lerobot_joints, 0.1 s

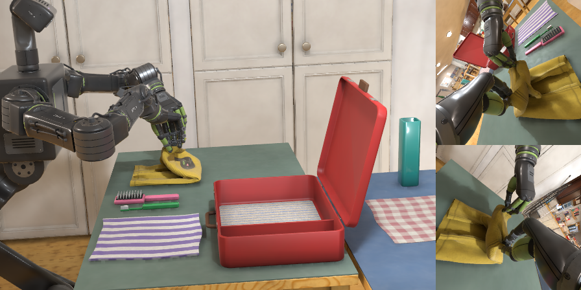R joints 83 49 -79 127 68 -54 12, 424 -54 115, 26 6 -96, 37 91 16, 0, tips 16 37 125, 21 52 126, 8 52 126, -13 47 122, -28 48 110. L joints 71 50 -65 127 69 -61 5, 425 72 117, 27 -5 -96, -38 91 -16, 0, tips 10 -49 120, 23 -54 126, 3 -58 127, -12 -48 122, -27 -50 109. Torso joints 280. Base. Camera 514 -2010 672, 2 96 -28, 100 -4 -5
{"right_j1.pos": 82.9, "right_j2.pos": 49.1, "right_j3.pos": -79.3, "right_j4.pos": 126.6, "right_j5.pos": 68.4, "right_j6.pos": -53.7, "right_j7.pos": 11.7, "right_grip.pos": 0, "right_thumb_x.pos": 15.9, "right_thumb_y.pos": 37.0, "right_thumb_z.pos": 125.0, "right_index_x.pos": 21.3, "right_index_y.pos": 51.7, "right_index_z.pos": 126.1, "right_middle_x.pos": 8.4, "right_middle_y.pos": 52.4, "right_middle_z.pos": 126.2, "right_ring_x.pos": -12.7, "right_ring_y.pos": 47.1, "right_ring_z.pos": 122.0, "right_little_x.pos": -28.0, "right_little_y.pos": 48.5, "right_little_z.pos": 109.6, "left_j1.pos": 70.9, "left_j2.pos": 49.9, "left_j3.pos": -64.8, "left_j4.pos": 127.2, "left_j5.pos": 68.6, "left_j6.pos": -60.9, "left_j7.pos": 5.5, "left_grip.pos": 0, "left_thumb_x.pos": 10.3, "left_thumb_y.pos": -48.6, "left_thumb_z.pos": 120.2, "left_index_x.pos": 22.9, "left_index_y.pos": -54.3, "left_index_z.pos": 125.6, "left_middle_x.pos": 2.5, "left_middle_y.pos": -58.3, "left_middle_z.pos": 127.0, "left_ring_x.pos": -12.4, "left_ring_y.pos": -48.0, "left_ring_z.pos": 121.6, "left_little_x.pos": -27.3, "left_little_y.pos": -50.0, "left_little_z.pos": 109.0, "t1.pos": 280.2, "forward.pos": 0.0, "left.pos": 0.0, "turn_left.pos": 0.0}

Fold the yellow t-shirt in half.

{"right_j1.pos": 80.8, "right_j2.pos": 50.5, "right_j3.pos": -79.9, "right_j4.pos": 131.5, "right_j5.pos": 62.6, "right_j6.pos": -53.8, "right_j7.pos": 15.1, "right_grip.pos": 0, "right_thumb_x.pos": 20.0, "right_thumb_y.pos": 76.7, "right_thumb_z.pos": 104.1, "right_index_x.pos": 18.6, "right_index_y.pos": 28.0, "right_index_z.pos": 114.6, "right_middle_x.pos": 4.9, "right_middle_y.pos": 40.9, "right_middle_z.pos": 119.8, "right_ring_x.pos": -12.7, "right_ring_y.pos": 47.0, "right_ring_z.pos": 122.0, "right_little_x.pos": -27.9, "right_little_y.pos": 48.5, "right_little_z.pos": 109.6, "left_j1.pos": 68.5, "left_j2.pos": 51.7, "left_j3.pos": -65.5, "left_j4.pos": 132.1, "left_j5.pos": 64.0, "left_j6.pos": -60.1, "left_j7.pos": 8.0, "left_grip.pos": 0, "left_thumb_x.pos": 19.0, "left_thumb_y.pos": -73.7, "left_thumb_z.pos": 106.0, "left_index_x.pos": 19.7, "left_index_y.pos": -34.1, "left_index_z.pos": 116.5, "left_middle_x.pos": 4.5, "left_middle_y.pos": -43.3, "left_middle_z.pos": 119.6, "left_ring_x.pos": -12.4, "left_ring_y.pos": -48.5, "left_ring_z.pos": 121.6, "left_little_x.pos": -27.2, "left_little_y.pos": -50.6, "left_little_z.pos": 109.0, "t1.pos": 280.2, "forward.pos": -0.1, "left.pos": 0.1, "turn_left.pos": 0.0}
